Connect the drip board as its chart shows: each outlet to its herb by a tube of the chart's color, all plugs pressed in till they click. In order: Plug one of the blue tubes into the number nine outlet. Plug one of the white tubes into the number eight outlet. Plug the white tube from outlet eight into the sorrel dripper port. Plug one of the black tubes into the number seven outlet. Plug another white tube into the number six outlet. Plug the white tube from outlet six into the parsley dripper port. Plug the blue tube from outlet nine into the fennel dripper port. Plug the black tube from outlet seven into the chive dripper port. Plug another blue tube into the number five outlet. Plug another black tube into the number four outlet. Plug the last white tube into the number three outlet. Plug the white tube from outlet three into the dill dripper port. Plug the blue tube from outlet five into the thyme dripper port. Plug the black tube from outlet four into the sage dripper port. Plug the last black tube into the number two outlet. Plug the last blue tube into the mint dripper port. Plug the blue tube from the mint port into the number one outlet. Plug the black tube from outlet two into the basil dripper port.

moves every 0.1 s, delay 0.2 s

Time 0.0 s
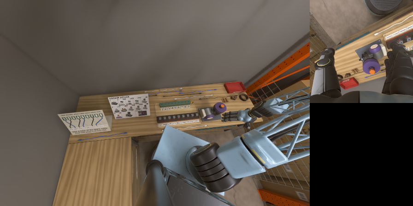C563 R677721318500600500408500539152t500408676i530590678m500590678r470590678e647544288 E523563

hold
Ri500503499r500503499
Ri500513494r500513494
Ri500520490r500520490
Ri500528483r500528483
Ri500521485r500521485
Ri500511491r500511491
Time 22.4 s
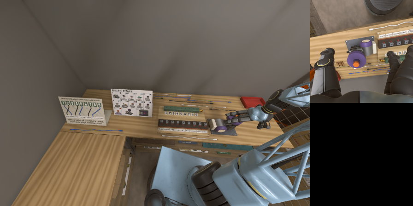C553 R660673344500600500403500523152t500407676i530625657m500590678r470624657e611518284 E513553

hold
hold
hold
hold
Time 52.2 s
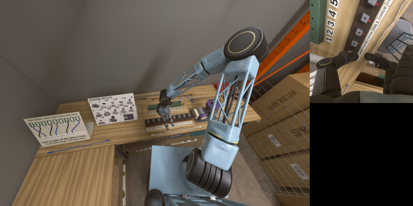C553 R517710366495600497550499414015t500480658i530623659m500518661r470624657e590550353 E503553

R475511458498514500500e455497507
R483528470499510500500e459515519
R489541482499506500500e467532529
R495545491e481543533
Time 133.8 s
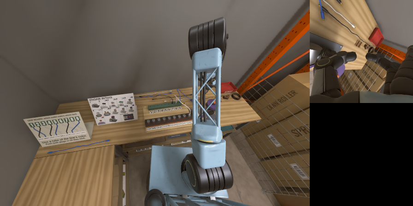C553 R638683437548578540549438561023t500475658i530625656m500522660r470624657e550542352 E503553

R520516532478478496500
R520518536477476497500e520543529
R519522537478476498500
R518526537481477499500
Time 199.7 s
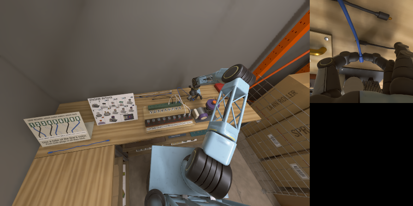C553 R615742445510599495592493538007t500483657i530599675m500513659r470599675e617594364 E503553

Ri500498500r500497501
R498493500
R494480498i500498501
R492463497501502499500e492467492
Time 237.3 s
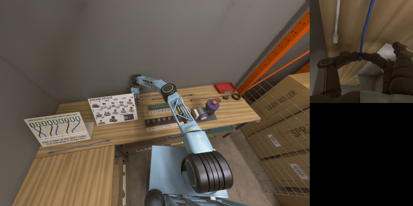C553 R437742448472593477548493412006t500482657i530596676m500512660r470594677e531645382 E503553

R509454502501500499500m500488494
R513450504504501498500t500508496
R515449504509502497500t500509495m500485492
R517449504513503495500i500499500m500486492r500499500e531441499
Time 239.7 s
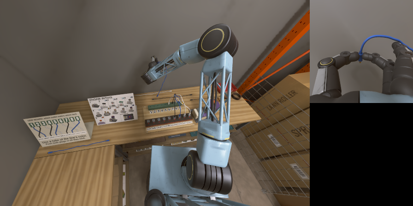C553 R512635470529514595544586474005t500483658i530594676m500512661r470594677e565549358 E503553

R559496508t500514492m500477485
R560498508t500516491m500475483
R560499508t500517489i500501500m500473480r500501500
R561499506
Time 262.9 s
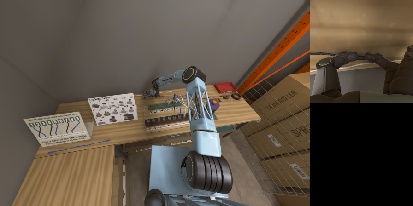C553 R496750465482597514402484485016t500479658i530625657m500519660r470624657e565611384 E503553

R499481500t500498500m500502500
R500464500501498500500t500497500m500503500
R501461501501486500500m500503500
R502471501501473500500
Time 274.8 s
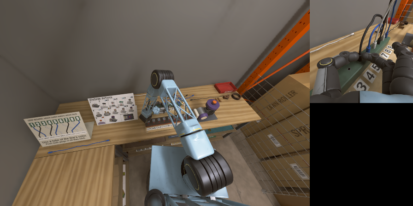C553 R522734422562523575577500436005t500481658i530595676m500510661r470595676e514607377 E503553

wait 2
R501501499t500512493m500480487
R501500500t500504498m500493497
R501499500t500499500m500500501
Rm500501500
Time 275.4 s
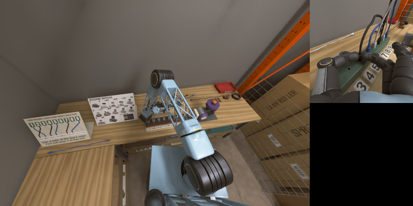C553 R522733422562524574577500436005t500481658i530595676m500510661r470595676e514606377 E503553

Rt500499500
R499499499m500501499
R492497490t500497500m500503500
R485491481t500494500i500511494m500509499r500511494
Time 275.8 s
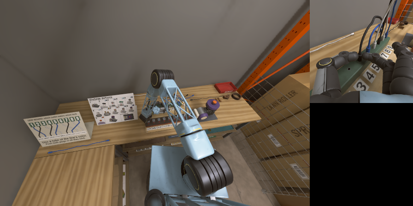C553 R522733421562524574577500436009t500479659i530595676m500511662r470595676e514606376 E503553

R481475478t500496499i500520489m500508499r500517491
R482460482499499502500t500499499i500520488m500505499r500517490
R485452492496498504500t500502499i500514490r500515490
R489450501494497506500t500503500i500511491r500513490
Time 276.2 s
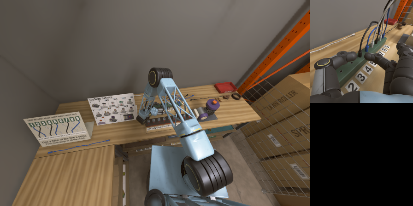C553 R516726414562524575577500436020t500475658i530609669m500519660r470607670e511602374 E503553

R490451506493497507500t500503500i500508494m500499500r500510492e529439486
R489452508492496508500i500506495r500507495e534440483
R488454510491495509500i500503498r500504497
R488454511491495510500
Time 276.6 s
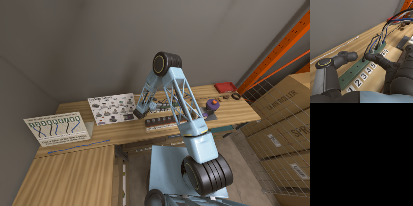C553 R510705414555537575580502440017t500478658i530622658m500519660r470622659e519577369 E503553

R489454510490495510500
R489454510489494511500
R487453512488493512500
R484450515486492514500
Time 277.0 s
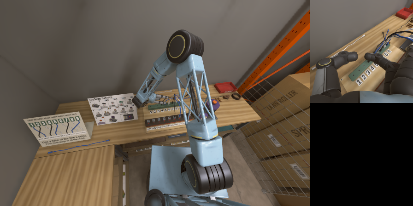C553 R504685419543554572584505446016t500479658i530624657m500518660r470624657e534552358 E503553

R480448518485493516500e544461463
R473448523486495520500e541474473
R467453528486499524500e537489487
R462463533487506527500e531506506
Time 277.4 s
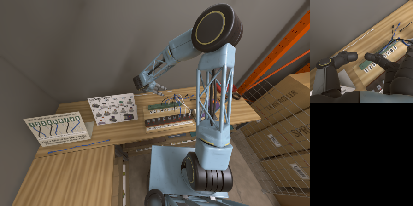C553 R496664425523575563587513452016t500479658i530624657m500518660r470624657e551533343 E503553

R459474535487512528500
R458486536487516528500
R457496536486519526500
R458506535486522524500
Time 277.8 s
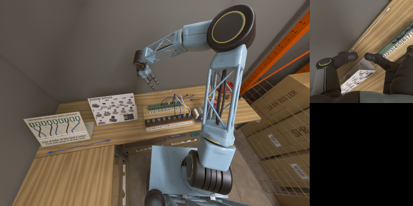C553 R478650438497589546571534438016t500479658i530624657m500518660r470624657e563534344 E503553

R460515533486525523500
R462524530486527521500
R466532527486529519500
R469541524487532516500
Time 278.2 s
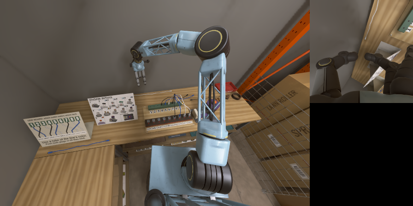C553 R460653452479593530531535412016t500479658i530624657m500518660r470624657e562552360 E503553

R473548521489534513500
R476553517490535511500
R480556515490536510500
R482559514490536510500
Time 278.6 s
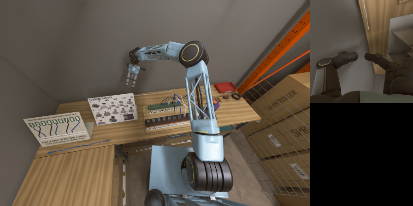C553 R446674462472593524472516405016t500479658i530624657m500518660r470624657e547572372 E503553

R483562514491536509500
R482565513491534509500
R482565512492531508500
R485564511493526507500
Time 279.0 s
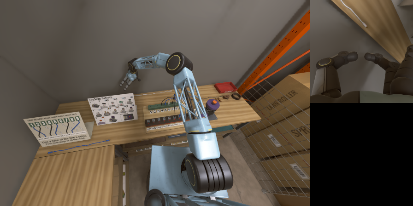C553 R438696468472593524431498428016t500479658i530624657m500518660r470624657e536584376 E503553

R489560509495520506500e474544504
R494553505498512503500
R497544502500505501500
R499533500
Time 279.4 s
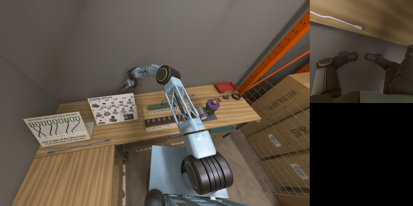C553 R432722472472593524411485457016t500479658i530624657m500518660r470624657e524604379 E503553

R501523500
R501511500
hold
hold
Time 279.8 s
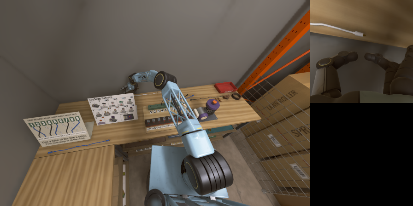C553 R432734472472593525410484459016t500479658i530624657m500518660r470624657e520614380 E503553

hold
hold
R503511499500499500500
R506523499
R507529500499499500500
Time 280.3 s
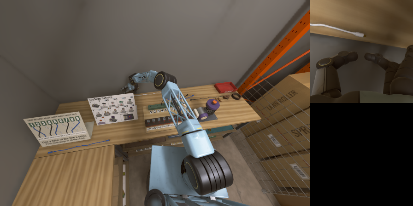C553 R432735473472593525410485458016t500479658i530624657m500518660r470625657e520615380 E503553

R505527501499498500500
R503523500
R501518498
R501509490
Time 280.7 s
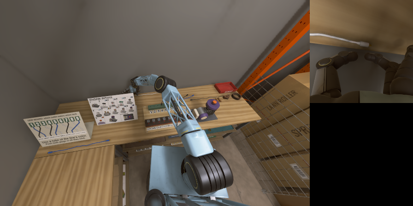C553 R435747472472593523411484457016t500479658i530624657m500518660r470624657e521624380 E503553

R502503482
R504499476
R505499472
R504499474
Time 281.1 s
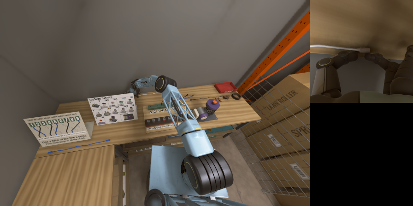C553 R435750467472593524411484457016t500479658i530624657m500518660r470624657e521624381 E503553

R503500479
R502501488
Rm500501500
hold
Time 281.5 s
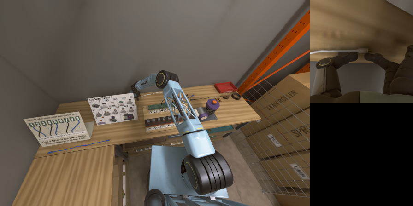C553 R437750457472593524411484457016t500479658i530624657m500518660r470624657e523613380 E503553

Rt500501500
R500497500t500498500m500503501
R500483500t500496500m500505501
R500469500e503476498
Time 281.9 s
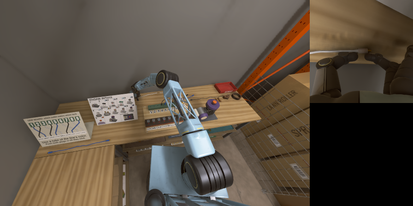C553 R437750457472593524411484457016t500479658i530624657m500518659r470624657e523612380 E503553

R500465500494498500500t500498500m500502500e514487501
R501470501488495501500
R502479503484491501500
R501483502483485501500
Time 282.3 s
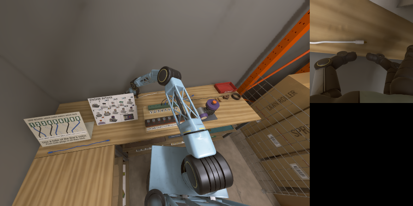C553 R437738457471594518412482456024t500476658i530624657m500523660r470625657e526606380 E503553

R500487500489475502500e507547506
R502491500495468503500e504546503
R504493501500465504500
R502493500504464505500
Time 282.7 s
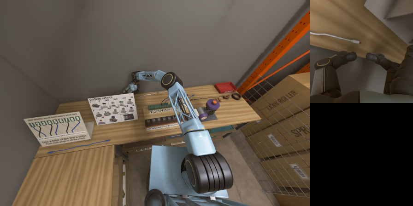C553 R437731456469595492429471436024t500476658i530624657m500523660r470624657e532620383 E503553

R500493499507465506500
R501493499510465506500
R503494499511465506500
R502496497511466506500
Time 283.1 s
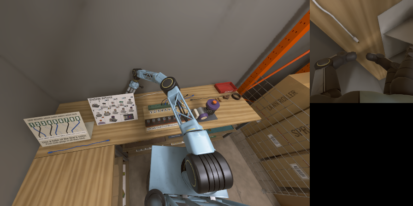C553 R438727456468593482474474407024t500476658i530624657m500523660r470624657e530630383 E503553

R502505498510469506500
R502515499509474505500
R501523499505485503500
R500525500502495501500
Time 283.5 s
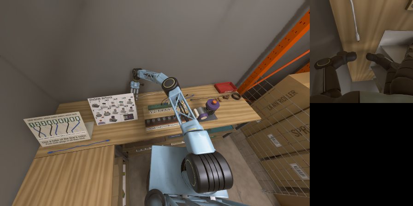C553 R438728456469593482525490404024t500476658i530624657m500523660r470624657e533631383 E503553

R500517500
hold
hold
hold
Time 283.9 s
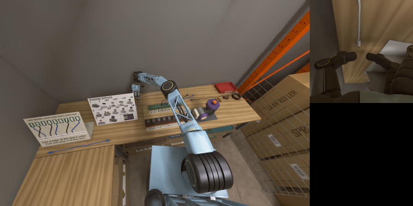C553 R439736455468593482533493406024t500476658i530624657m500523660r470624657e531638382 E503553

hold
R501513502
R502526505
R501533504500499500500
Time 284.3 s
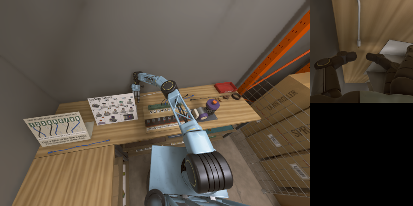C553 R439736456468593482533493406024t500476658i530624657m500523660r470625657e531638383 E503553

R500529502
R500522501
R500515501
R500508500
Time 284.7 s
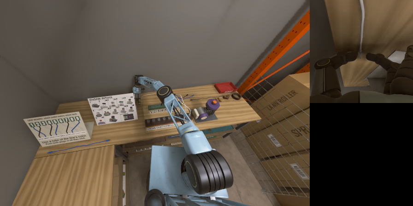C553 R439749457469593481534493406024t500476658i530624657m500523660r470624657e524648380 E503553

hold
hold
Rt500503502m500496500
R501503499t500504502m500495500
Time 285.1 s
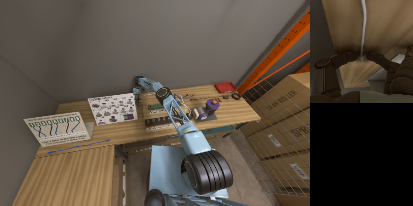C553 R439752458468593482534494406023t500476656i530624657m500523660r470624657e522651379 E503553

Rm500495500
Rt500503501m500495500
Rt500502501m500495500
Rt500502501m500495500
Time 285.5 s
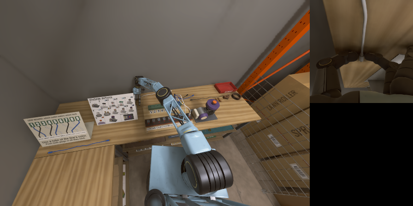C553 R439752458468593483534494406015t500480657i530624657m500518660r470624657e523651379 E503553

Rt500503501m500495500
Rt500503501m500499500
Rt500501499i500499501m500495497r500499501
Rt500507496i500494505m500486491r500494505
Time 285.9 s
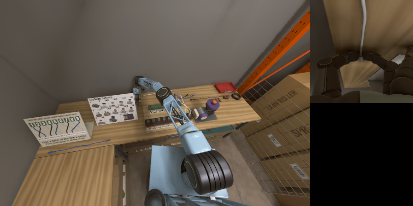C553 R439752458468593483534494406009t500481657i530624657m500513661r470624657e523651379 E503553

Rt500512493i500493506m500477485r500493506
Rt500514492i500493506m500477484r500492506
Rt500515492i500492506m500476484r500492506
Ri500492506r500492506
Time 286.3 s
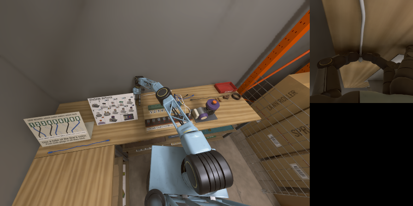C553 R439752458469593482534493406007t500482656i530622659m500512659r470619662e522651379 E503553

Rr500492505
Ri500492506r500492505
Rr500492505
Rr500492505
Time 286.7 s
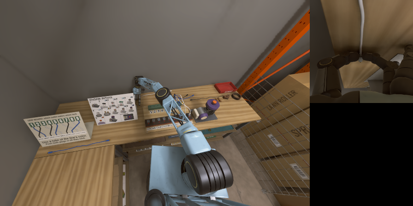C553 R439752457469593481534493406006t500482657i530620661m500512660r470609669e521651378 E503553

Ri500492506r500492505
hold
hold
hold
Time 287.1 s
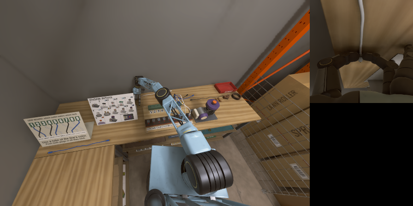C553 R439752457469593481534492406006t500482657i530620661m500512660r470600674e521651378 E503553

R499502500
R499500501
R498496501
R499490501
R500484501i500492505r500500499
R501478500t500512494i500492505m500480488
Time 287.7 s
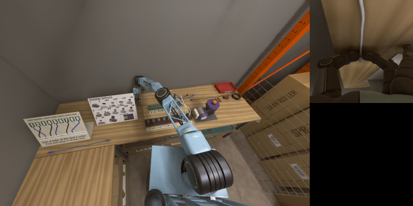C553 R439751457469593481534492406006t500482657i530617663m500512660r470598676e521651378 E503553

R500481499t500509496i500492505m500485492r500497501
R500490500t500507496i500492505m500487493r500495502
Rt500506497i500492505m500488494
R500500500i500491504r500498501
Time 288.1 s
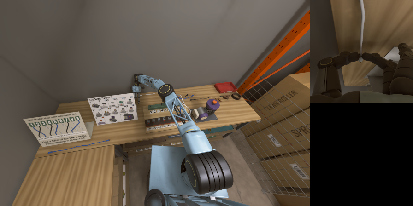C553 R439743457469593482534493406006t500483657i530607670m500512660r470597675e527644381 E503553

Ri500493503
Ri500495502m500488493r500501499
hold
R500498500
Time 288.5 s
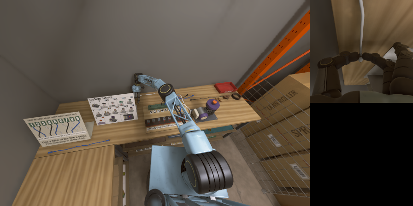C553 R439743457469593482534493406006t500482657i530596675m500512660r470593677e527644381 E503553

R501487500
R503474501
R508463502503501499500t500507496m500487493r500501500
R513458502507501498500m500489493
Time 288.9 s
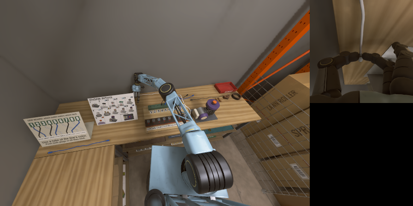C553 R439739457469593482534493406006t500482657i530595676m500512660r470594676e528643381 E503553

R519454503510502497500m500487493
R524454503512502495500m500487492r500499500
R528455503515503494500t500508495m500486491e542447499
R530456503517503494500i500499501m500486492e546459497
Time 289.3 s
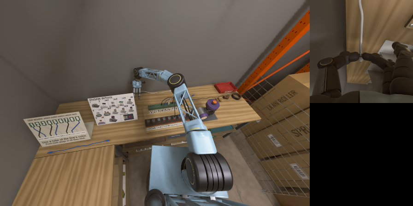C553 R446721459472596495531504405006t500482657i530595676m500512660r470595676e542625385 E503553

R531457504518503493500t500507496m500489493e542465494
R530458505519503492500e530456490
R530459505520504492500t500508495m500486492r500501500e519446486
R532461505521504492500t500510494i500500499m500484490
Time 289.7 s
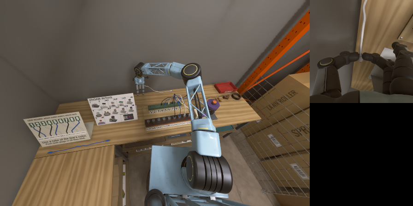C553 R459702461482596522528526408006t500482657i530594677m500512660r470594676e560605383 E503553

R534463506522504491500t500511493m500481488
R537462507523505490500t500513492m500479486
R539461506524505490500t500514491i500501500m500477484e500455479
R541462507524506489500t500515491m500476484e500464481
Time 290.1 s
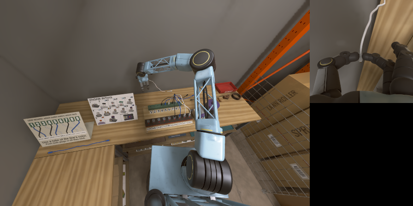C553 R473685465495585553528552419006t500482657i530594676m500512660r470595676e567580376 E503553

R544463509525506489500t500516490m500474483e499472485
R545464510525506489500e499478488
R547466510524506489500e497483490
R550469511523507489500e495486491
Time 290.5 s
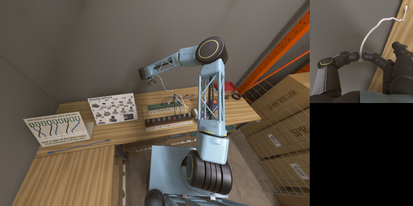C553 R492668469511559580532574441006t500483657i530595676m500511660r470595676e569563367 E503553

R552472511521506490500e499491494
R554477511519506491500
R558481512517506492500
R559486512513504494500
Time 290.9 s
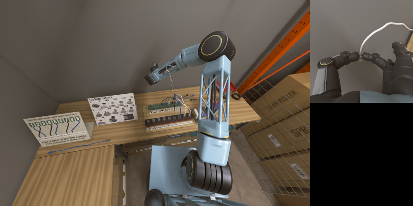C553 R514654474524529593540584464006t500483657i530594676m500511661r470595676e569556363 E503553

R560489512508503496500
R562493511504502498500
R562498511
R558500510
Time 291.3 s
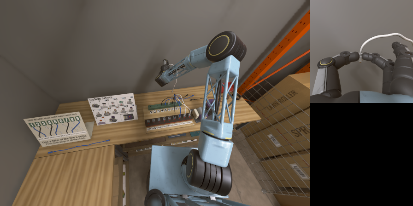C553 R540648479530512595544586475005t500483657i530594676m500511661r470595676e577555361 E503553

R554500509t500515491m500477485r500499500
R546500507t500516490m500475483
R539500506
R531500505t500515492
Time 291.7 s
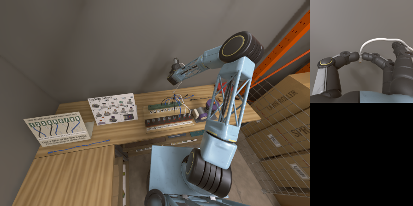C553 R564648483530511595545586476005t500483657i530594676m500511661r470594676e590554356 E503553

R524500504t500514493i500499500m500478486
R518500503t500511495i500497501m500482490r500498501
R513500502t500508496i500498501m500486492
R507500501r500500501
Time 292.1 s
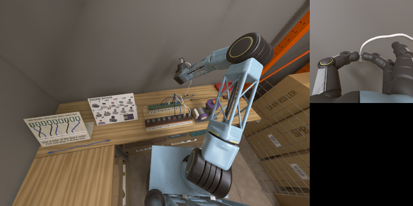C553 R576648485530511595545586476005t500483658i530594677m500512661r470594676e597555354 E503553

R502500500i500501500r500501500
R500500500
hold
hold
